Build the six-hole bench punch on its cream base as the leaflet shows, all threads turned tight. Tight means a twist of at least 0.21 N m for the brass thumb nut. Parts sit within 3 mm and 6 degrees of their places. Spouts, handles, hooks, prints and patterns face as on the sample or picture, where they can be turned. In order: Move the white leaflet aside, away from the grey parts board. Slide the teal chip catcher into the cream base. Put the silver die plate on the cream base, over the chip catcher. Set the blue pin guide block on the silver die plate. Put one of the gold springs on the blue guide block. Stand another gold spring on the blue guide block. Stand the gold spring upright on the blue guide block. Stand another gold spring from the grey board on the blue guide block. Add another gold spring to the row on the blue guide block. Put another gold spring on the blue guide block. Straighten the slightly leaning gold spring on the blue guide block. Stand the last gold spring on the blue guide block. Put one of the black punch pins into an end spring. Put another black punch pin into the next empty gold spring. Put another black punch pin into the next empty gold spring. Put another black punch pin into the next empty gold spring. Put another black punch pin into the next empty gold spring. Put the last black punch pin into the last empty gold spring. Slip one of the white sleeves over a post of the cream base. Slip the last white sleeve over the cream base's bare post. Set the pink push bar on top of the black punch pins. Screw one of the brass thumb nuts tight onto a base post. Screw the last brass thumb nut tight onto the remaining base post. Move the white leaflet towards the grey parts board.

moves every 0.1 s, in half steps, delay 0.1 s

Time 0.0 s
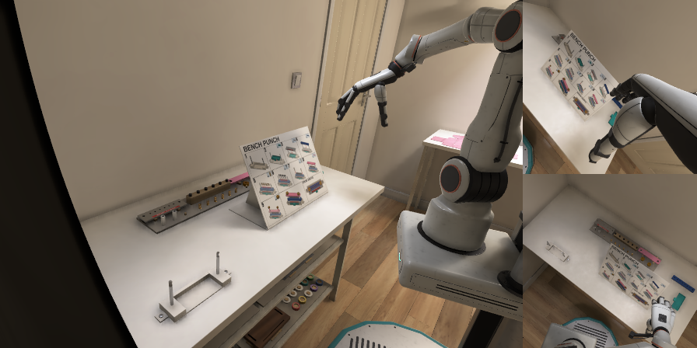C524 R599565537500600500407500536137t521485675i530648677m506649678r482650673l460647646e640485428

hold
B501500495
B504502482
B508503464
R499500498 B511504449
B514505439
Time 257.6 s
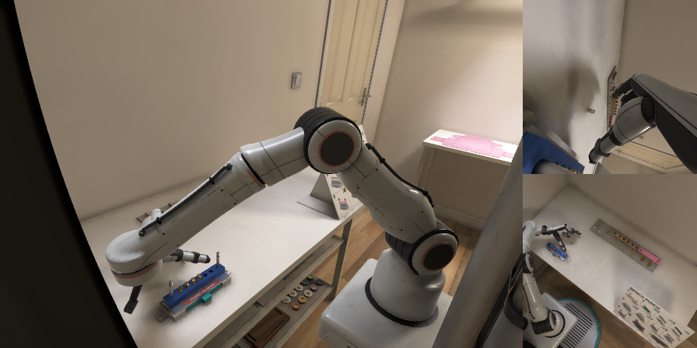C524 R453636424554554564424500564097t521485675i521646677m509562605r486557594l470555584e530539380

R504494501491500511500i500487500
R504494501489500511500t500504500i500487500
R503492500489500511500i500486500
R504494501489500511500t500486497i500487500
R503494500490500513500t500487499i500488500
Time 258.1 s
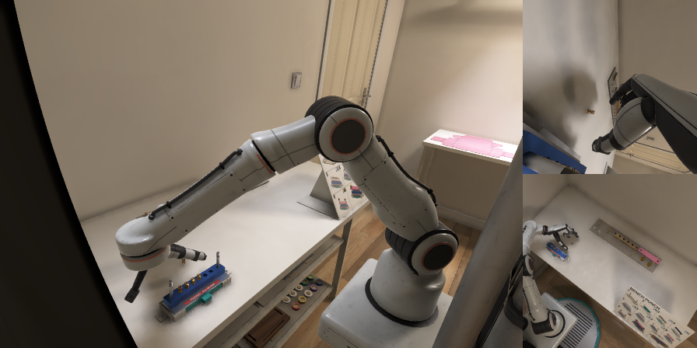C524 R453635423549564559424499564068t521501677i522619678m509562605r486557594l470555584e535534382

R504494501489500514500i500488500
R503492502487500513500i500488500
R504494501489500511500i500489500
R504494501489500511500i500489500
R504496501489500511500i500489500
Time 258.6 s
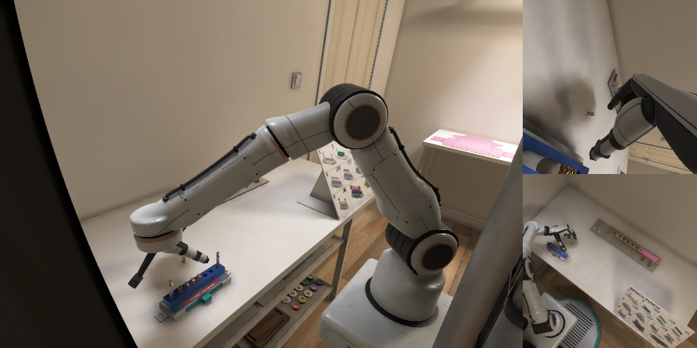C524 R453635423541575552424497564072t521488676i522600678m509562605r486557594l470555584e541528384

R503494502489500511500i500489500
R503494500489500514500t500506501i500499499
R504494501489500514500t500512502i500497499m500500497r500501497l501500498
R506496502489498511500t500506500i500496500m500500501r500500501l501500500
R503494502489498511500t500507500i500498501m500500501r500500501l500500501
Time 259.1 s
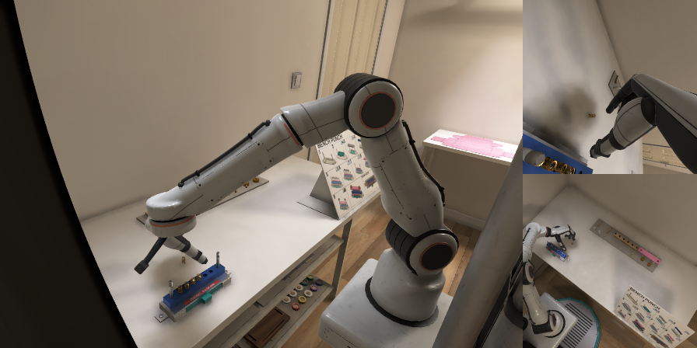C524 R453634423532584544424495565061t521494677i522590677m509562605r486557593l470555584e548523387

R504494501489500511500t500508499i500497501
R504494501489500511500t500510499
R503496502490500513500t500510500
R503496502490498513500t500512500
R504496501489498511500t500515500
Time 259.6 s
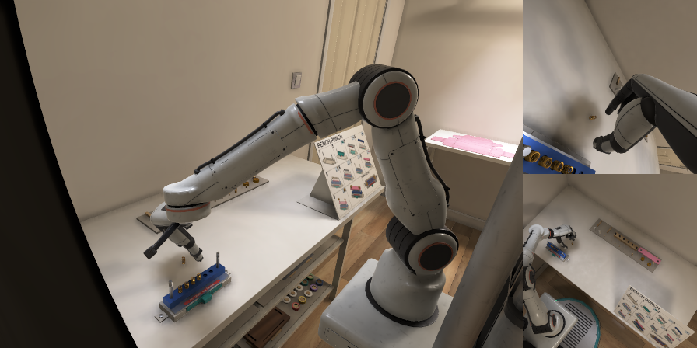C524 R453634423522591535424494565045t521507676i522585679m509562606r486557594l470555585e554520389

R504496501489500511500t500514500
R505496504489500511500t500515500
R505496504489498511500t500514500
R504494501490498513500t500514500
R504496501490500513500t500513500
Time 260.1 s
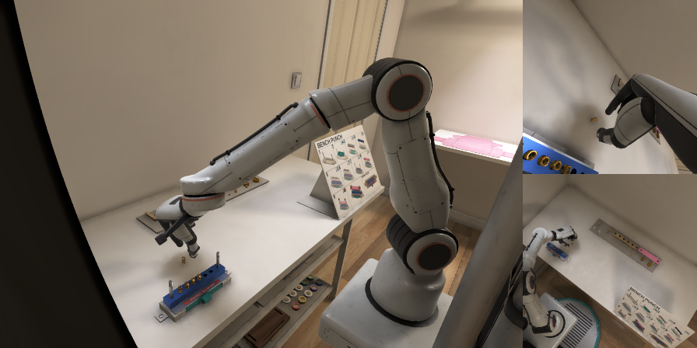C524 R453634423512596525424493564023t522529677i522585679m509562606r486557594l470555585e561516391

R504496501489500511500t500513500
R506496502489498511500t500501499i500499499
R503496502490498513500t500503499i501495498m500500498r500500498l501500498
R503498502489500511500t500504500i500501500m499500500r499500500l501500500
R504498501489498511500t500504501m499500500
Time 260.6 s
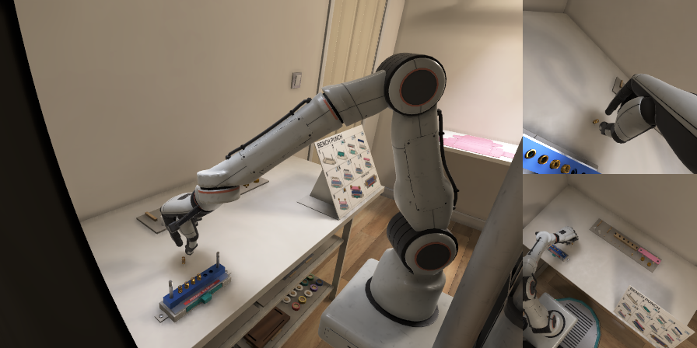C524 R453633422502599517424491564010t522542676i522584678m509562606r486557594l470555585e566514393

R506496502489498511500t499504500i499503501m500500501r500500501l500500501
R506496502491500511500i500498500
R503496502494500508500t500502500i500501500
hold
hold
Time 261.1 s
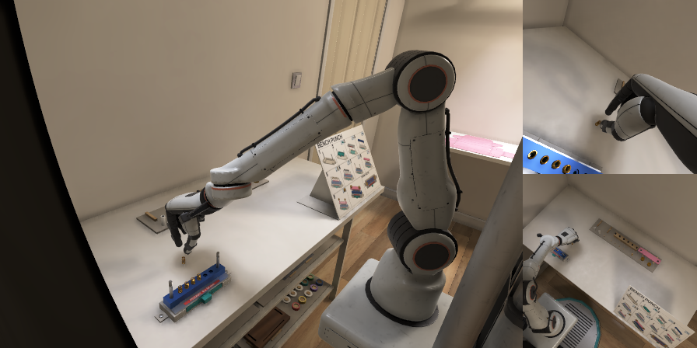C524 R453633422492599507424489564004t521547676i523584678m509562606r486557594l470555585e571513394

hold
hold
hold
R503498500
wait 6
R502506501
R502514501
R502524501
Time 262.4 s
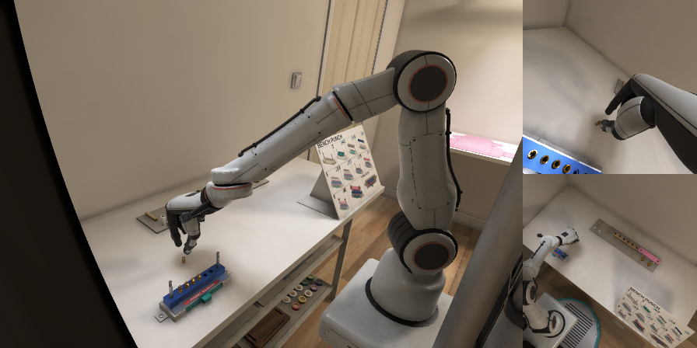C524 R453633422492599507424489564005t521548677i523585678m509562606r486557594l470555585e571513394

R500530503499500502500
R500532503
R503530502
R503520500
R503514500
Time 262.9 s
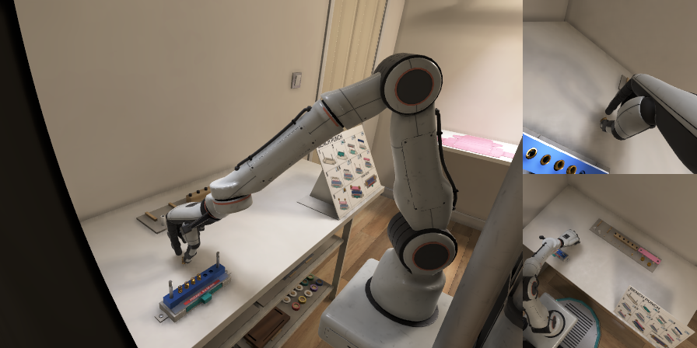C524 R453642423492599507424489564005t521548677i523585678m509562606r486557594l470555585e565515395

R503506500
hold
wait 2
Rt500503500i500498500
Rt500505500i500496500
Rt500505500i500496500
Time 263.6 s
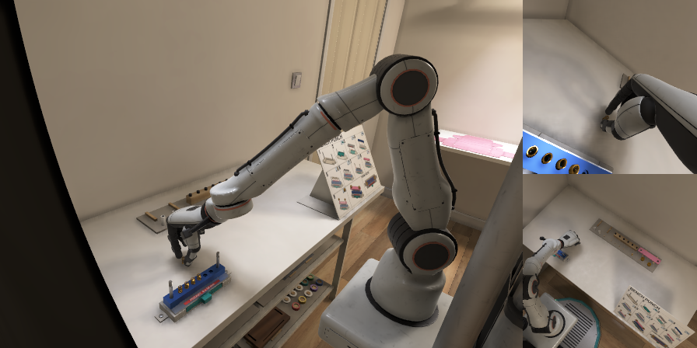C524 R453644422491599507424489564005t521548677i523585678m509562606r486557594l470555585e564515395

Rt500505500i500496500
Rt500505500i500495500
Rt500502499i500498499
Rt500505498i501495498m500500498r500500498l500500498
Rt501509497i502492497m500499495r500500496l501500496
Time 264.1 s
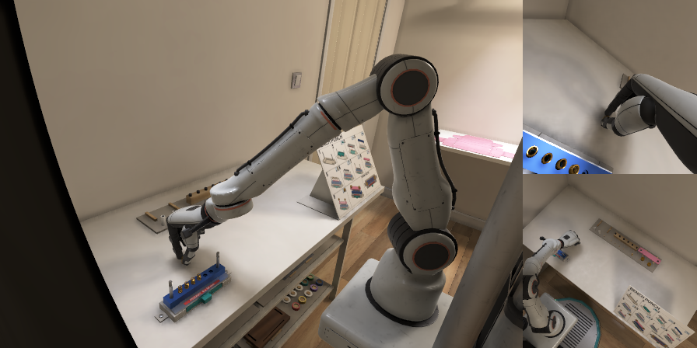C524 R453644422491599507424489564000t521553677i523581679m509562606r486557594l470555585e564515395

Rt501510497i502491497r500500496l501501496
Ri501491497m500500495r500500496l501501496
Rm500500495r500500496l501501496
Ri501491497r500500496
Rm500500496r500501496l500501497
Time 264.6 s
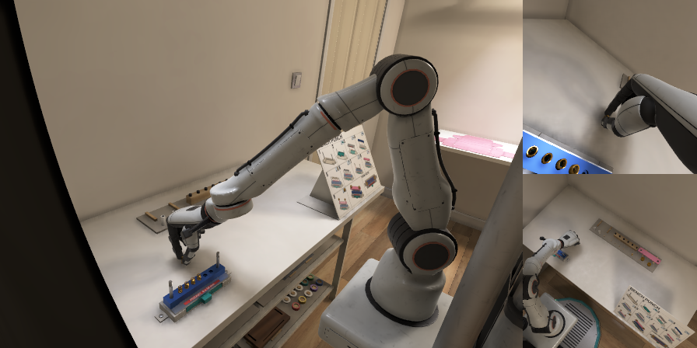C524 R453644422491599507424489564000t522554677i523580678m509562599r486557588l470557579e564515395

Rm500500496r500501496l500501497
R502490501
R503480500m500500496r499501496l500501497
R503466500m500500496
R508458493501500498500
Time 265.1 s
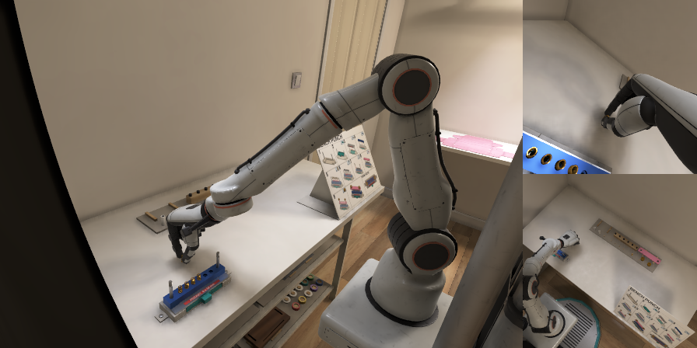C524 R453642422491599507424489564000t522554677i523580678m509562593r486558583l470558575e565515395

R522458472509500492500m500501497r500502498l500501499
R539464447516500487500
R549472429519500482500
R554476422522500479500
R549480432520502480500
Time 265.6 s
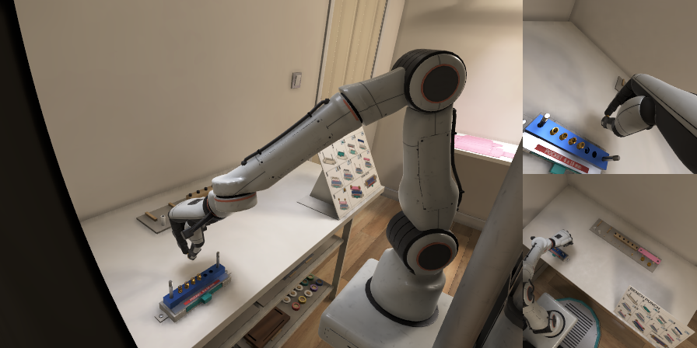C524 R460632413499599516423489563000t522554676i523580678m509563589r486560580l469559573e574512391

R541486445515502484500
R528490461510500487500
R519494476506500492500
R510496490502500494500
hold
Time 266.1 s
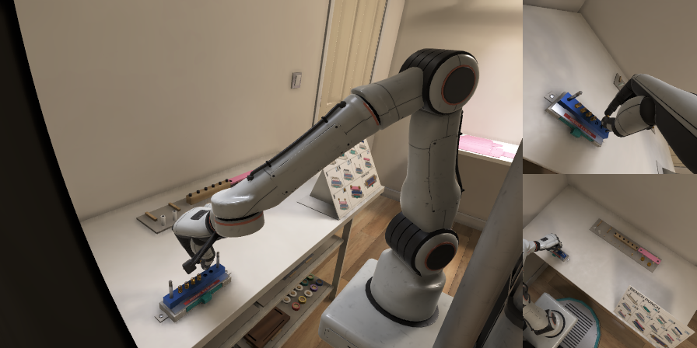C524 R470628401510595529423489562000t522554676i523580678m509563589r486560580l469559573e575512387

hold
hold
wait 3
R502500501
hold
hold
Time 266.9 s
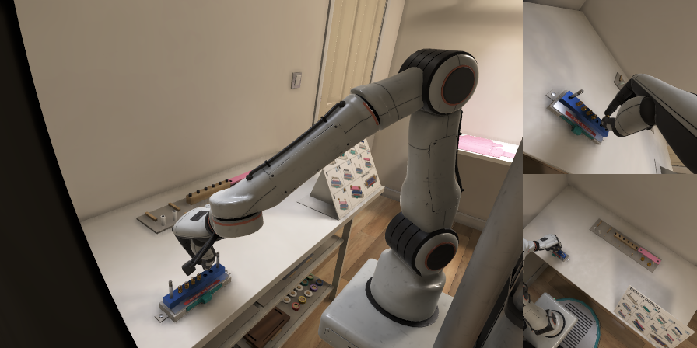C524 R471628400512595530422490562000t522554676i523580678m509563589r486560580l469559573e575512387

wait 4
R500504500503500500500
R501510498504500498500
R501516498505500497500
R501518498507500495500
R501518498507500495500
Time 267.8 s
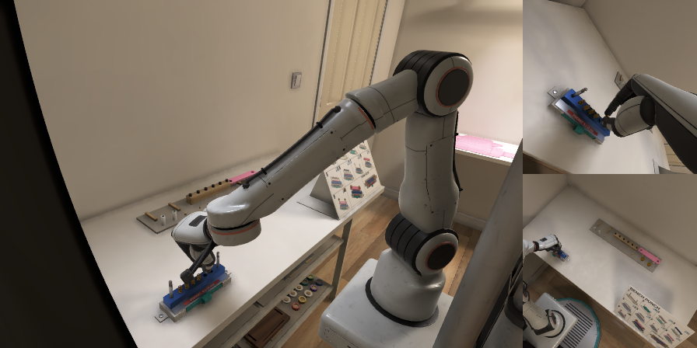C524 R471631400514593533422489562000t522554676i523580678m509563589r486560580l469559573e572513386

R502514497
R501508498
hold
R502502501
R501500498498500503500
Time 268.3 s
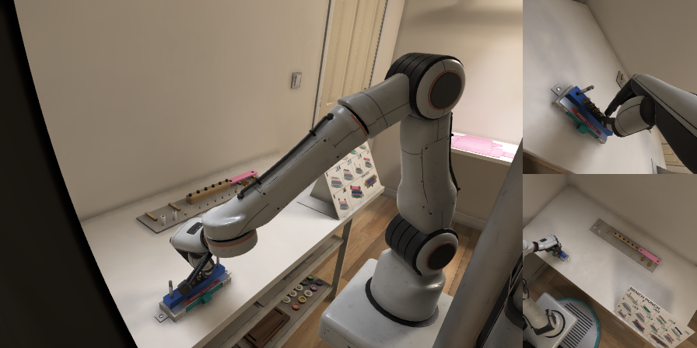C524 R470634399515592535422489562000t522554676i523580678m509563589r486560580l469559573e569514384

R501500498493500505500
R503498502488500509500
R505498507483500515500
R509496512480500520500
R511498511475500521500
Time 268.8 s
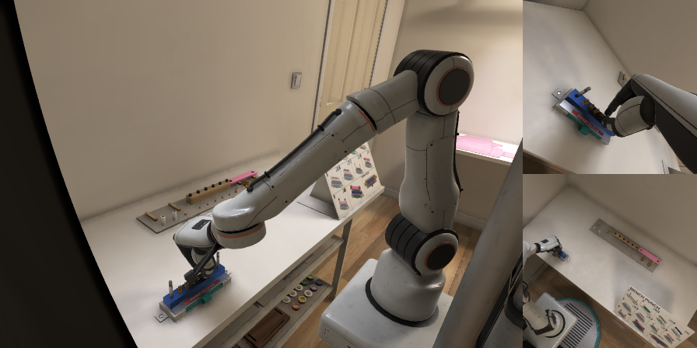C524 R470634399509596528423489563000t522554676i523580678m509563589r486560580l469559573e573512386

R511500511475500521500
R508502509482500516500
R507502508486500512500
R505504507492500507500
R503502502496500505500
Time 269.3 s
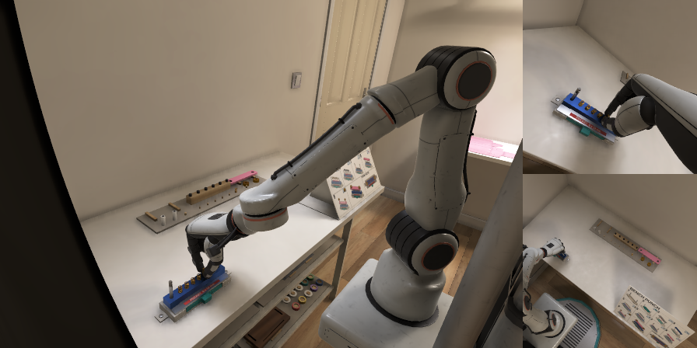C524 R472634400492599508424489565000t521554676i523580678m509563589r486560580l469559573e584510390

R503502502
hold
R502500501500500500500
hold
hold
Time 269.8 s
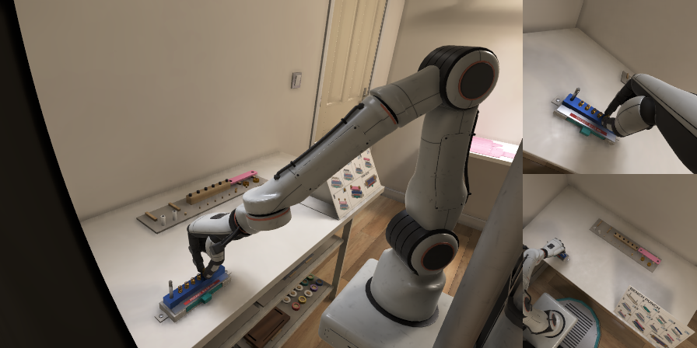C524 R472634400491599507425489565000t521554676i523580678m509563589r486560580l469559573e586510391

R500500503
hold
hold
hold
hold
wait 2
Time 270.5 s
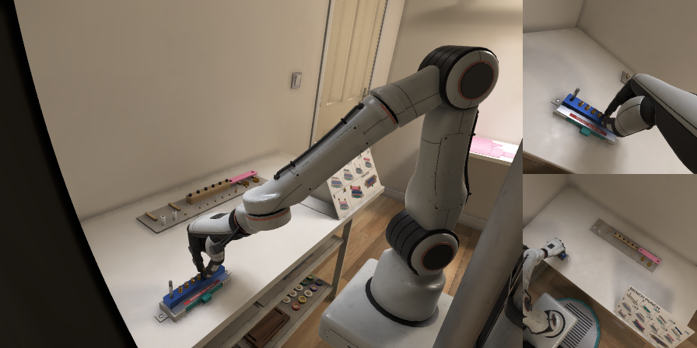C524 R472634400491599507425489565000t521554676i523580678m509563589r486560580l469559573e586510391

hold
hold
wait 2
R503498502
hold
R502500504
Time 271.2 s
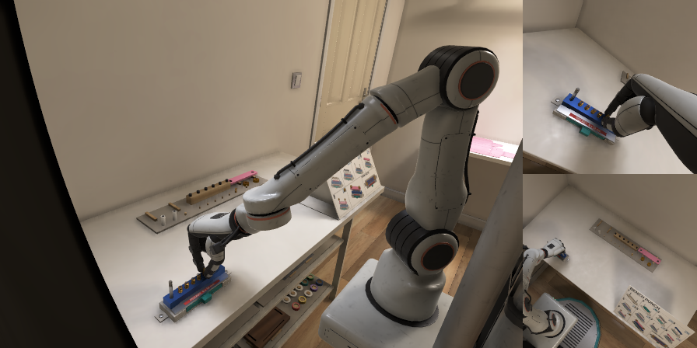C524 R472634401491599507425489565000t521554677i523580678m509563589r486560580l469559573e586510391

hold
hold
hold
hold
R502502501
hold
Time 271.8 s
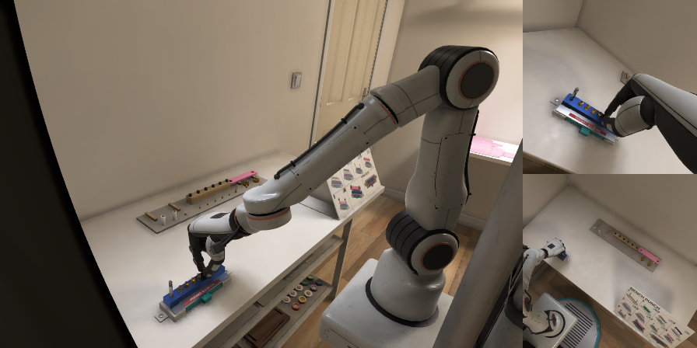C524 R472634401491599507425489565000t521554677i523580678m509563589r486560580l469559573e586510391

hold
hold
R503500502
hold
R503500500
R503500500
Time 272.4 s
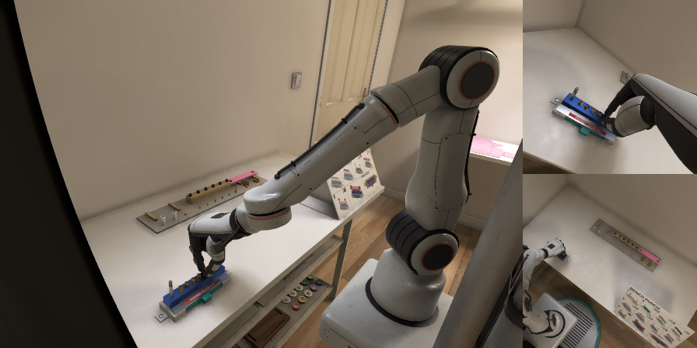C524 R472634401491599507425489565000t521554677i523580678m509563589r486560580l469559573e586510391

hold
R503500502
hold
R500500503
hold
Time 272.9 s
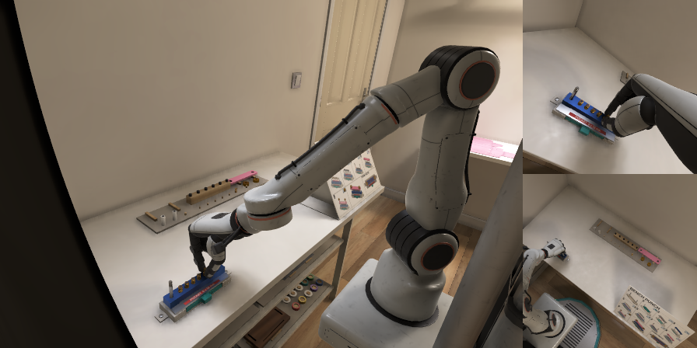C524 R472634401491599507425488565000t522554677i523580678m509563589r486560580l469559573e586510391

Rt502510497m500501500r499501499
hold
R500502500
hold
R503502500
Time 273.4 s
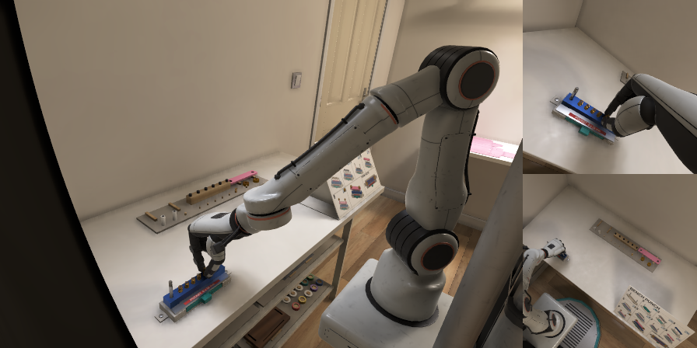C524 R472634401491599507425489565000t522554676i523580678m509564589r485561579l469560572e586510391

hold
hold
R500500503
hold
hold
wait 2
